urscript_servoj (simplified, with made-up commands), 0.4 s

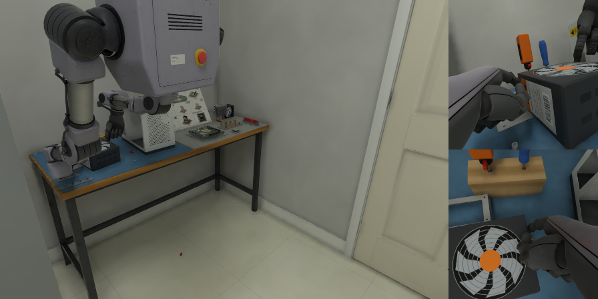R joints 35 -10 57 1 -81 50, 601 -120 859, -28 57 -78, 68 -46 -58, 0, tips 33 78 95, 27 119 117, 5 40 64, -11 38 58, -27 36 55. L joints 20 -5 53 86 -31 -73, 608 35 789, 38 -59 -71, -83 13 -55, 0, tips 33 -78 95, 26 -108 122, 5 -40 64, -11 -38 59, -27 -36 54. Torso joints 532. Base. Camera -634 559 1353, 56 -74 -38, -80 -61 1
right: servoj([0.6104, -0.1711, 0.9953, 0.0229, -1.4068, 0.8678])
right: rq_move(255)
right: set_thumb([0.033, 0.078, 0.095])
right: set_index([0.027, 0.119, 0.117])
right: set_middle([0.005, 0.040, 0.064])
right: set_ring([-0.011, 0.038, 0.058])
right: set_little([-0.027, 0.036, 0.055])
left: servoj([0.3521, -0.0857, 0.9221, 1.5048, -0.5328, -1.2704])
left: rq_move(255)
left: set_thumb([0.033, -0.078, 0.095])
left: set_index([0.026, -0.108, 0.122])
left: set_middle([0.005, -0.040, 0.064])
left: set_ring([-0.011, -0.038, 0.059])
left: set_little([-0.027, -0.036, 0.054])
set_torso([0.532])
set_base([0.000, 0.000, 0.0000])

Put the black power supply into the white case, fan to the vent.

right: servoj([0.5100, -0.1747, 1.1822, 0.1036, -1.4128, 0.7950])
right: set_index([0.024, 0.088, 0.126])
right: set_little([-0.027, 0.035, 0.055])
left: servoj([0.3164, -0.1019, 1.0031, 1.4304, -0.5844, -1.2355])
left: set_thumb([0.033, -0.078, 0.094])
left: set_index([0.026, -0.109, 0.122])
left: set_middle([0.005, -0.040, 0.065])
left: set_ring([-0.011, -0.037, 0.059])
left: set_little([-0.027, -0.036, 0.055])
